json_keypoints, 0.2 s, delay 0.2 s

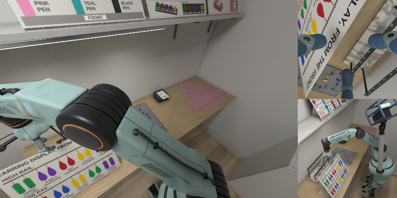R 433 430 295, 0 -1 -100, 100 -1 0, 61, tips 0 -39 141, 34 19 141, -34 19 141. Base. Camera 42 167 739, 61 -38 -70, -53 -85 0
{"arm": {"points": [433.6, 431.6, 415.1, 392.3, 430.5, 295.3, 473.8, 430.1, 294.9], "thumb": [0.0, -38.5, 141.1], "index": [33.6, 19.4, 140.5], "middle": [-33.7, 19.2, 140.8]}, "base": [0.0, 0.0, 0.000]}

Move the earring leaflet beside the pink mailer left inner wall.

{"arm": {"points": [431.2, 436.8, 403.9, 392.5, 436.1, 284.0, 469.4, 435.7, 283.9], "thumb": [0.0, -36.5, 139.1], "index": [29.6, 16.4, 134.5], "middle": [-29.7, 17.2, 134.8]}, "base": [0.1, 0.0, 0.000]}
